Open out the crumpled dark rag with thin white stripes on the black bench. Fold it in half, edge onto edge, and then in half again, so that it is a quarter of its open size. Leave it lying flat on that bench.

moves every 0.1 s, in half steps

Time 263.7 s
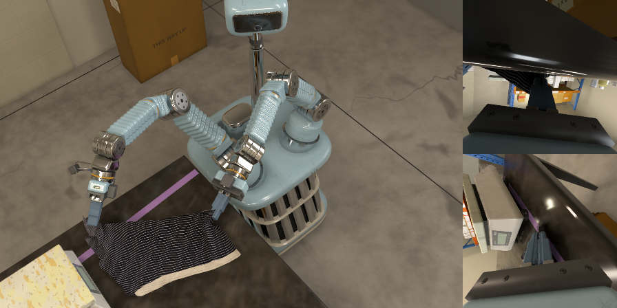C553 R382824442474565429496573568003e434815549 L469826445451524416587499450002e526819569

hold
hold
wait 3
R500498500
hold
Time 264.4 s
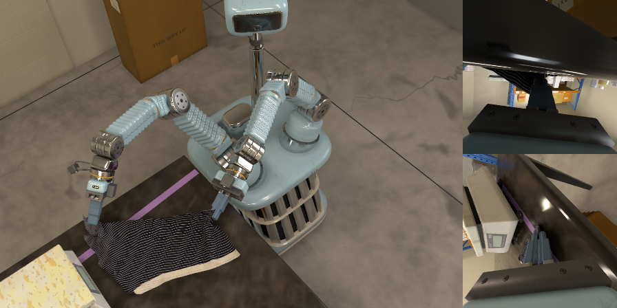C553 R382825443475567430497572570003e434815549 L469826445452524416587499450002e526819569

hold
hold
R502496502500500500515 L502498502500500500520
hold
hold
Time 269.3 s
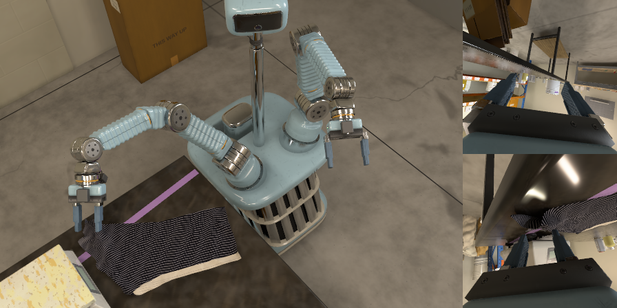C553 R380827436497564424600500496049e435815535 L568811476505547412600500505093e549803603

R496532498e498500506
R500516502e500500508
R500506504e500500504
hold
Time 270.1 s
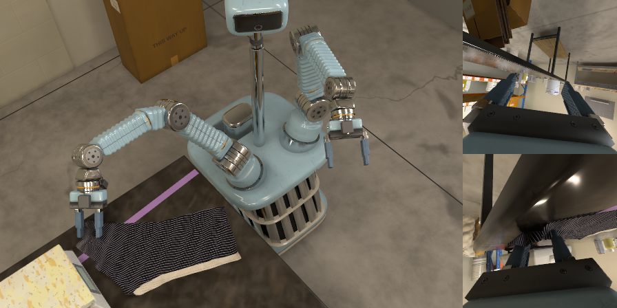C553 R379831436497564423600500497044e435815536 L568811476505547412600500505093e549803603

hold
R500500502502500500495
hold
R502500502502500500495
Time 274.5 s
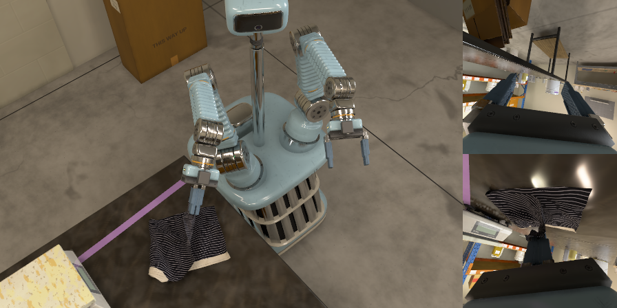C553 R456818444477558422590542505003e459807565 L569812476505547412600500505093e549803603

R520558505500498510500
R514538504500498506500
hold
hold
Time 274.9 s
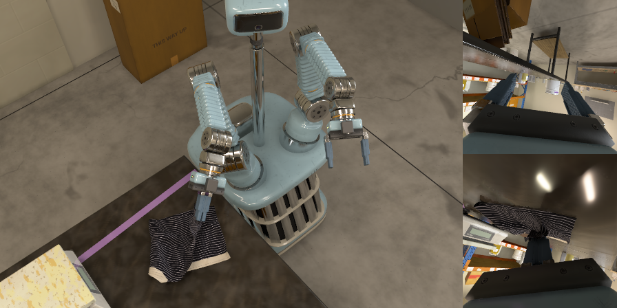C553 R459827444475557422588547506003e461807568 L569812476505547412600500505093e549803603

hold
hold
R522492511500500502500
R543488519500500502510
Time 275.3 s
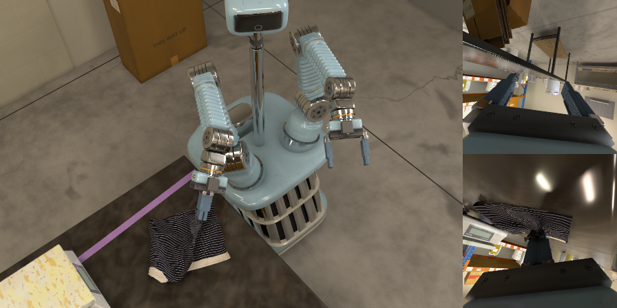C553 R462826445475557422588547506003e461807568 L568812476505547412600500505093e549803603

R551492522500500502505
R539500517500500500517
R522502509
R508494506500500500522
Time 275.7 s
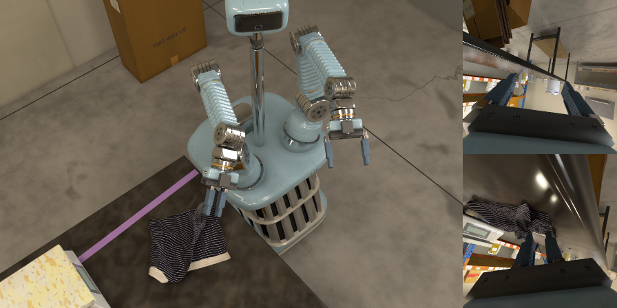C553 R468826447475557422588547506031e464807570 L569812476505547412600500505093e549803603

R504482508500500498500
R505466516500500494510
R507442530500500488500
R503426538501500484503
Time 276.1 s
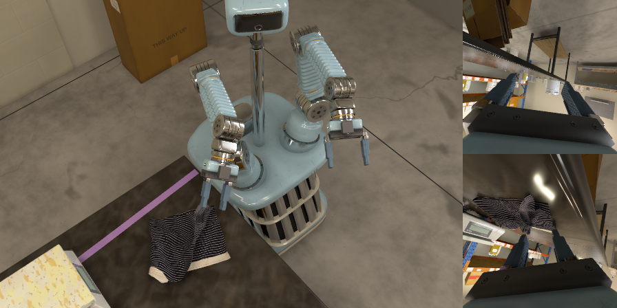C553 R469819451478558422590543506051e463808570 L569812476505547412600500505093e549803603

R485426532501500478500
R462442513503498474500
R432464492503498470500
R415478475503498468500
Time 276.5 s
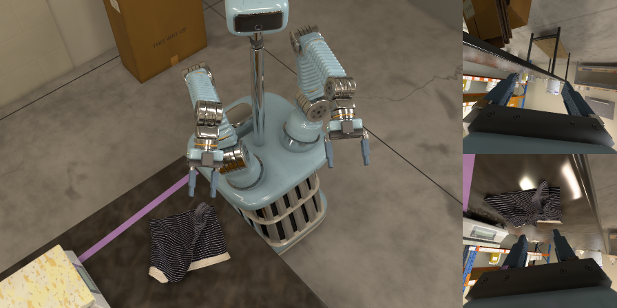C553 R460809453490563423596525508051e457809569 L569812476505547412600500505093e549803603

R405486469501498466500
R401486467503498466503
R401486467503498466500
R403484467503500466500
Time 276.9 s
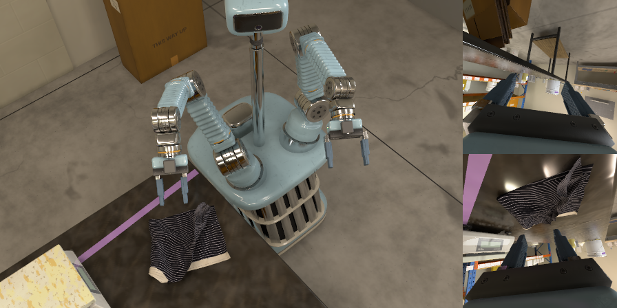C553 R441807446506565424599502510054e448810559 L568812476505547412600500505093e549803603

R403484467501500464500
R407486469501500466500
R441490480501500480500
R476492493500500492500
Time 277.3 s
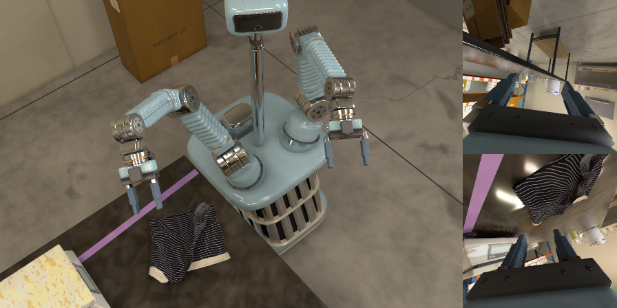C553 R426805440519564425598483511054e443810546 L568812475505547412600500505093e549803603

hold
hold
hold
hold
R501516470500498496500
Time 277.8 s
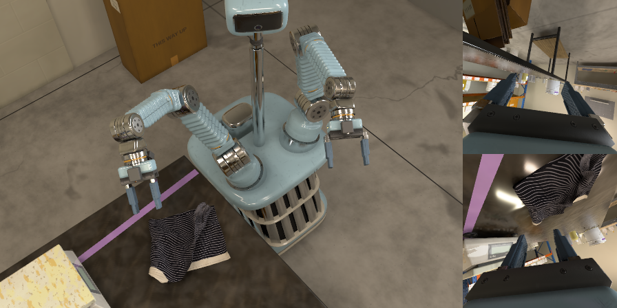C553 R426805440519564425598483510054e443810546 L568811476505547412600500505093e549803603

R500534436500496492500
R503546412500494490500
R503544416500496490500
R502542432500496492500
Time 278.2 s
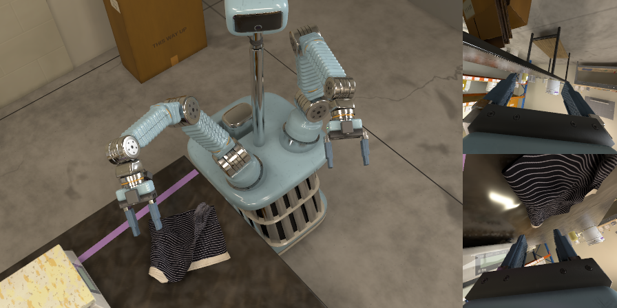C553 R426813426526563427596477514054e444811533 L568811476505547412600500505093e549803603

R502544450
R499544474498500498500
R500546492
R498546502
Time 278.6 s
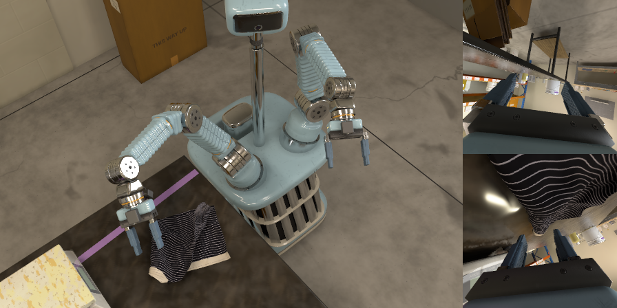C553 R426823418528562427596474515054e445811529 L569812476505547412600500505093e549803603

R500542504
R500526504
R502508504
hold
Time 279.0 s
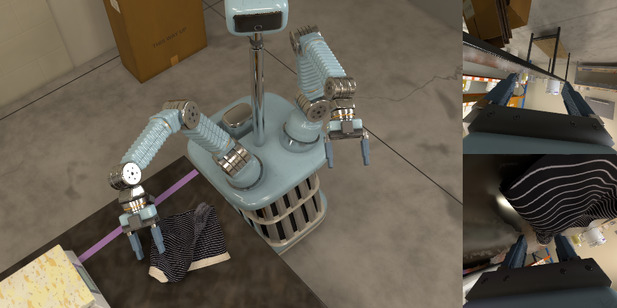C553 R427829419528562427596474514054e443811532 L569812476505547412600500505093e549803603

hold
hold
R500496504500498500495
hold
R500496502500500500495
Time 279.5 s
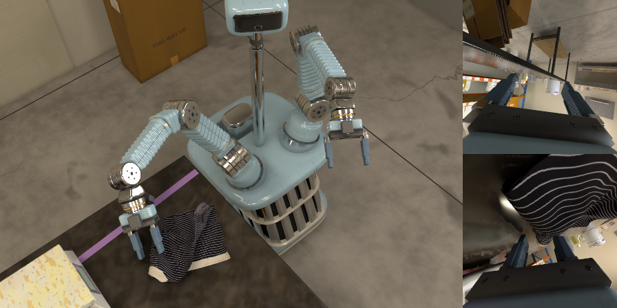C553 R426829419528562427595474515048e443811532 L568812476505547412600500505093e549803603

R502496502500500500495
hold
R500496502500500500495
R500496502
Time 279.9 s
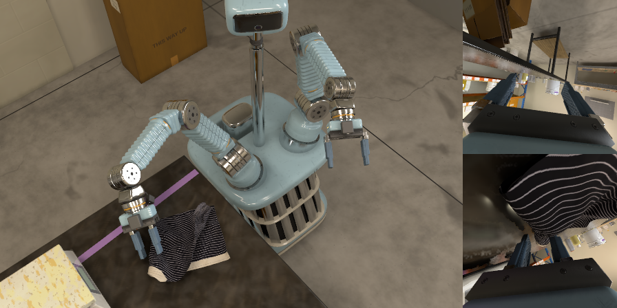C553 R426829419528562427595474515039e444811532 L569812476505547412600500505093e549803603

R500496502498500500495
hold
R500496504500500500495
hold
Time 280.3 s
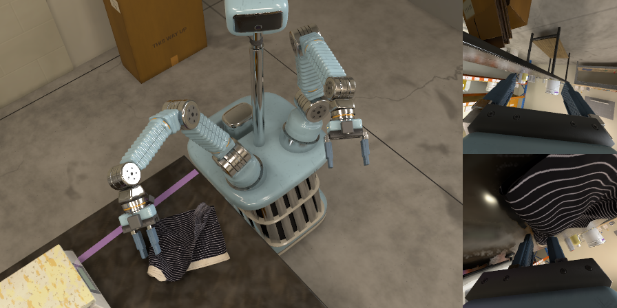C553 R426829419528562427595474515029e443811532 L569812476505547412600500505093e549803603

hold
R502496502
R502496502500500500495
hold
R500496502500500500495
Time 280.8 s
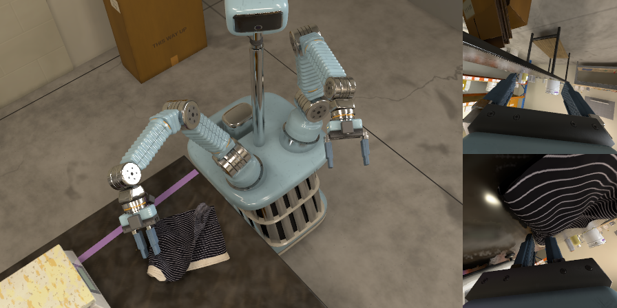C553 R427829419528562427595474515024e444811532 L569812476505547412600500505093e549803603

hold
R500496502498500500495
hold
R500496504500500500495
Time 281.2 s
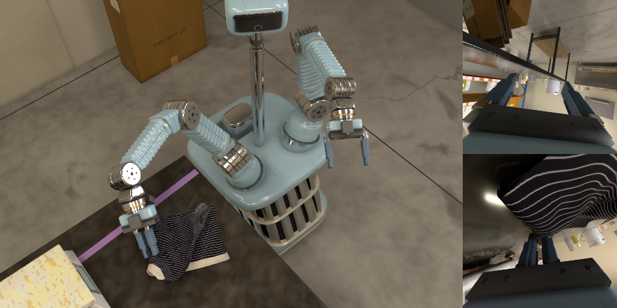C553 R426829419528562427595474515014e443811532 L569812476505547412600500505093e549803603

hold
R502496502500500500497
hold
R500498502500500500497
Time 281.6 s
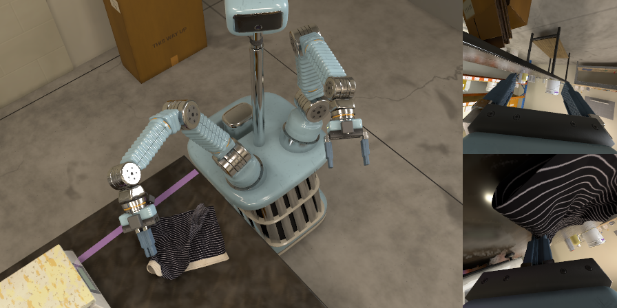C553 R427829419528562427595474515003e443811532 L569811476505547412600500505093e549803603

hold
hold
R500498502500500502504
hold
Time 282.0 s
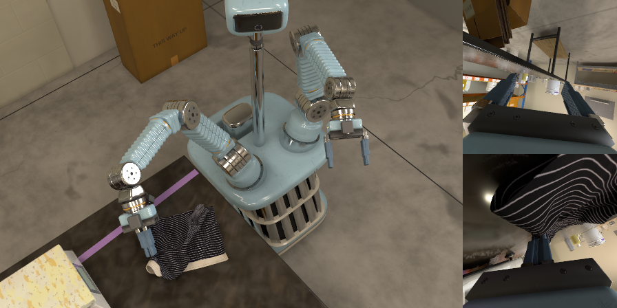C553 R426829419528562427595474515002e443811532 L569812476505547412600500505093e549803603

hold
hold
hold
R504470504500500506500
R510444504498500514500
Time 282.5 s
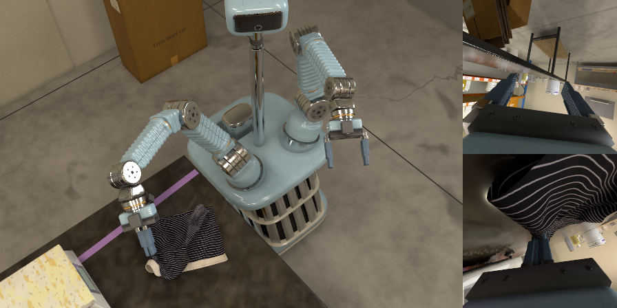C553 R427826419527563427596477515002e444811532 L568812475505547412600500505093e549803603

R516430507497500522500
R520438507495500526500
R524446507495498530500
R526452509493498534500
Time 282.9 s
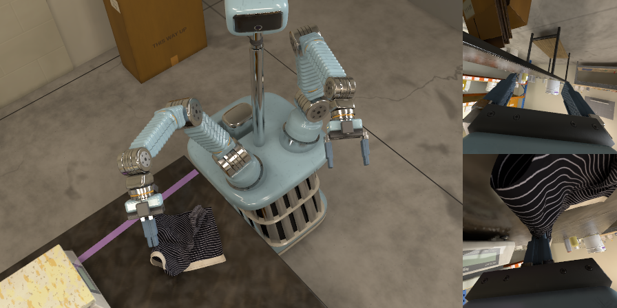C553 R431815420515564425599495516002e446810532 L569812476505547412600500505093e549803603

R528458509493498536500
R530460511493498538500
R532466511493498536500
R534472511493498536500
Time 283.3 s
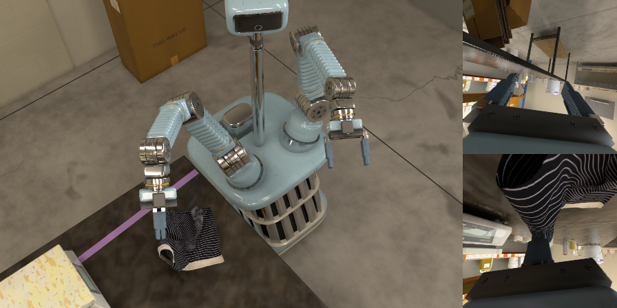C553 R437808421500563422596521517002e447809536 L569812476505547412600500505093e549803603

R536478511493498536500
R538482511493496538500
R540484511493496538500
R538488513493496536500
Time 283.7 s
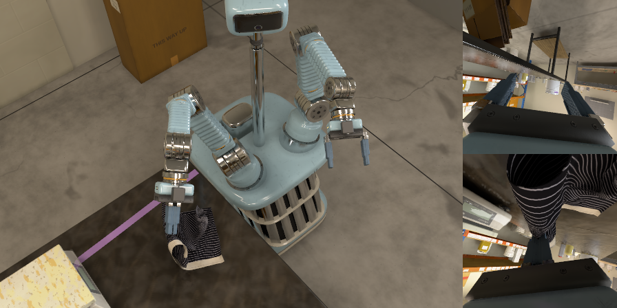C553 R444806423487557419588545517002e448808541 L569812476505547412600500505093e549803603

R542492513493498538500
R546498514493496536500
R554508516491496536500
R555516516491496536500
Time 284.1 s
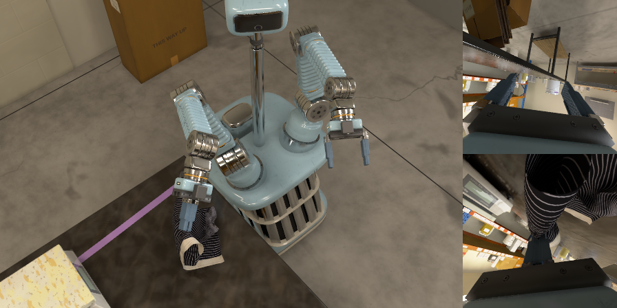C553 R453807425475548416573566516002e450808546 L569812475505547412600500505093e549803603

R555524518493496534500
R555530516495496530500
R552538516495496522500
R550544516496496514500
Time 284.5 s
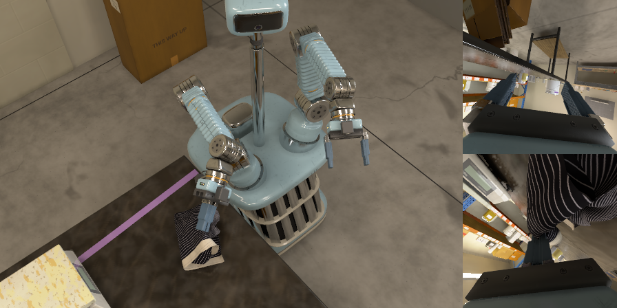C553 R464814428469539413559579515002e452807551 L569812475505547412600500505093e549803603

R546552516498498510500
R542550513498498508500
R526532509
R510512504
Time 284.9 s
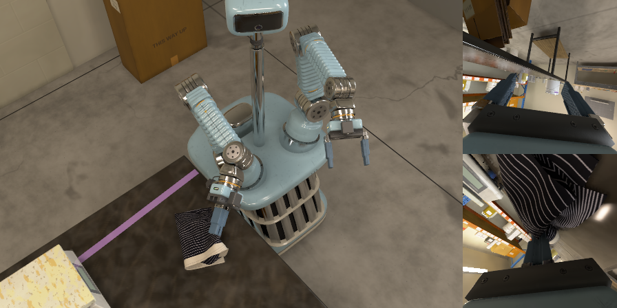C553 R471822430469536412555582514002e453807552 L569812475505547412600500505093e549803603

hold
hold
hold
R506496504502512494500
R510494506502524490513
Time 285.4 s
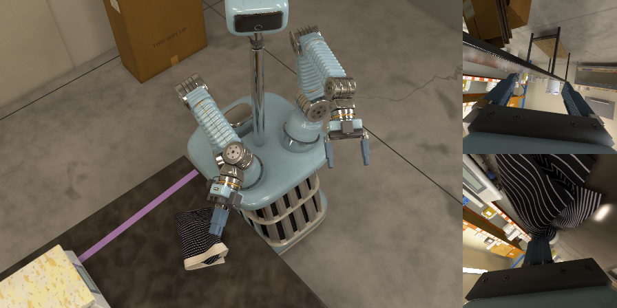C553 R471822430468537413557581514002e453807551 L568812476505547412600500505093e549803603

R508494504502522492500
R502492504500510496521
hold
R502486506500500498510
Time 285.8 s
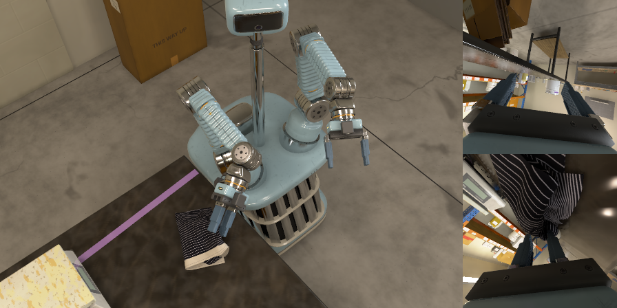C553 R472822430461540417561578509030e455806548 L568812476505547412600500505093e549803603

R509460522502500488500
R517434543503500478505
R514424555505500470500
R504436548505500466497
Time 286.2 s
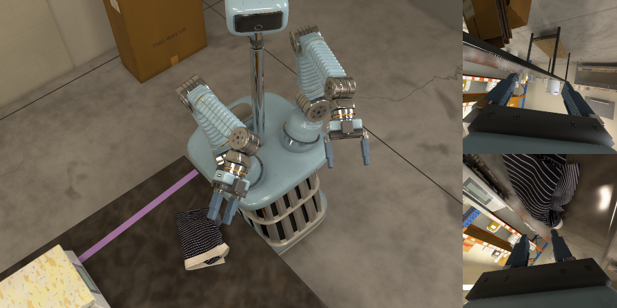C553 R474812436466546418571570510045e454806550 L569811476505547412600500505093e549803603

R487456538507498462500
R473474529507498462497
R463484523509496462500
R461488523509498462497
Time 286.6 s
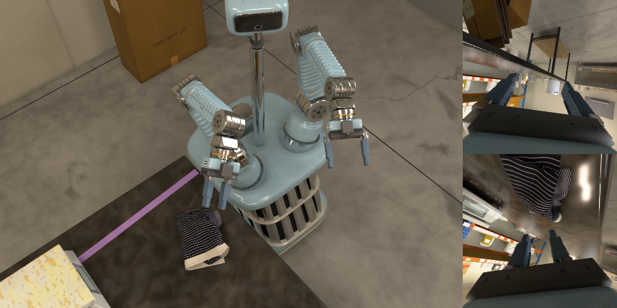C553 R470806442481557420586549515039e450808553 L569812476505547412600500505093e549803603

R461488523507498462500
R461488523507498462497
R459486523509496460500
R461486523509496460500
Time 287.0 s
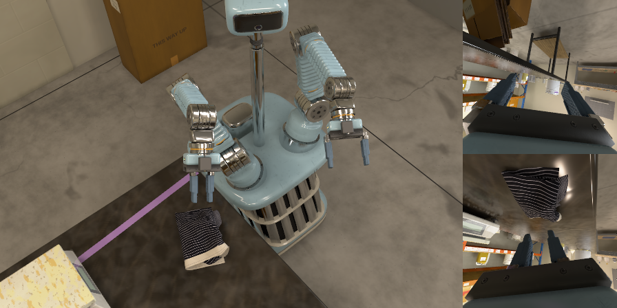C553 R462805446499565424595524519033e445810555 L569812476505547412600500505093e549803603

R461486523509498462500
R463486521507498464500
R478490513505498478500
R492494508502500490497
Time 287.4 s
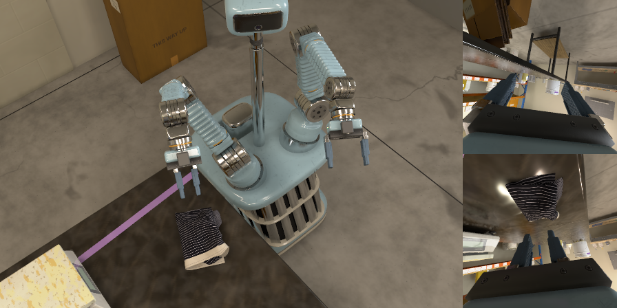C553 R455803450515567427598501521033e441812555 L568811476505547412600500505093e549803603

hold
hold
hold
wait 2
R511534480510498502510
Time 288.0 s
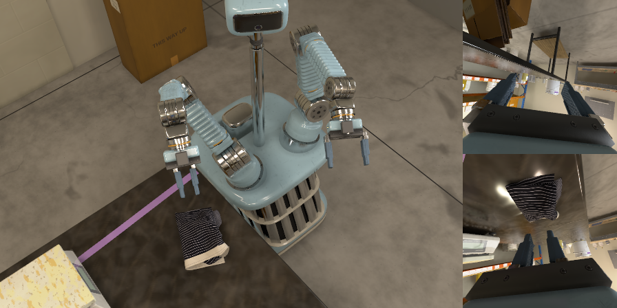C553 R455803450516567427598500521030e441812555 L568811476505547412600500505093e549803603

R519570461518498505515
R524590453520496507500
R517582467516498505500
R511574480
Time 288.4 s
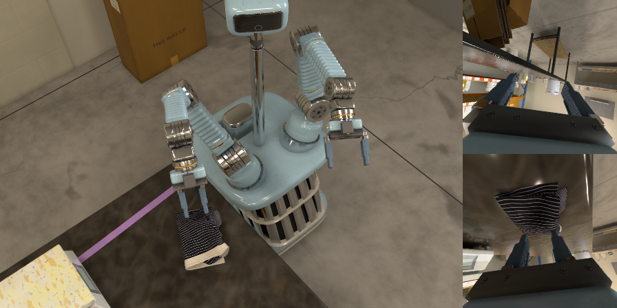C553 R459818442515575436597500523045e442811550 L568812475505547412600500505093e549803603

R506568490504500502500
R502552498
R502534500500500500500
R500500504
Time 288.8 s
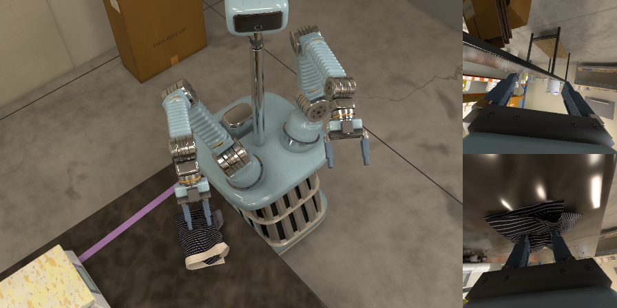C553 R460829440514577437597501522045e442811552 L569811476505547412600500505093e549803603

R500468506
R500438504
R502428496500500500496
R509446464
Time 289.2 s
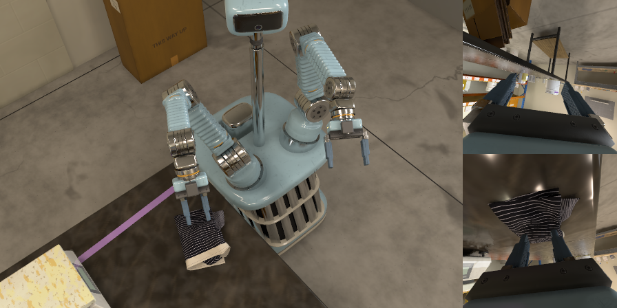C553 R459821440514577437597500522041e443810548 L569811476505547412600500505093e549803603

R516476435
R518510431
R514534450
R507552474
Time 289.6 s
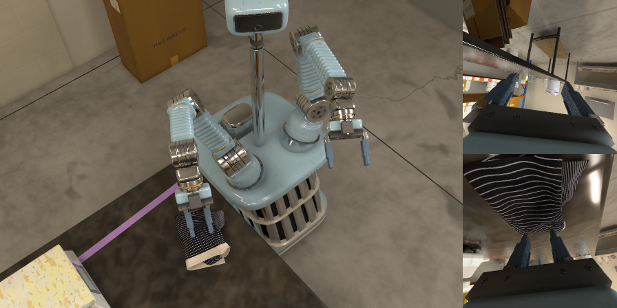C553 R462821428514577438597500522041e448809538 L569812475505547412600500505093e549803603

R502558490
R500544498
R500520502
R500478506
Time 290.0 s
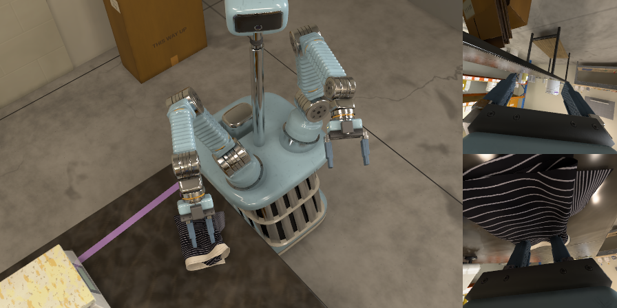C553 R463830427514577437597500522040e447809539 L569811476505547412600500505093e549803603

R500446508500500500504
R502430498
R507436478500500500511
R516462446
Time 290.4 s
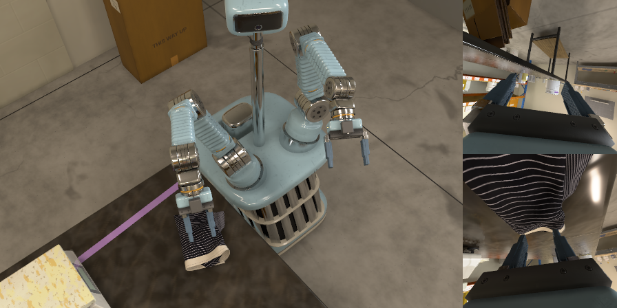C553 R463819426514577437597500522056e449808534 L569811476505547412600500505093e549803603

R520490429
R516522439
R509544464
R502556486
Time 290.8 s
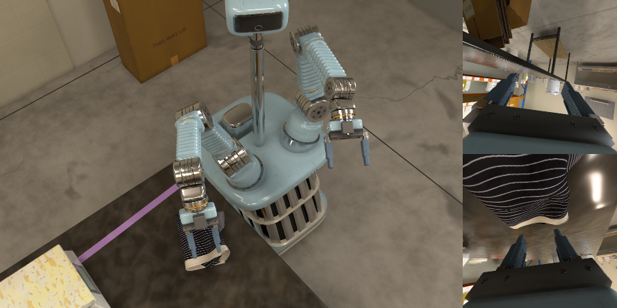C553 R466822414514577438597500522056e455808524 L569812475505547412600500505093e549803603

R502554494
R500530498
R500498504
R498454512
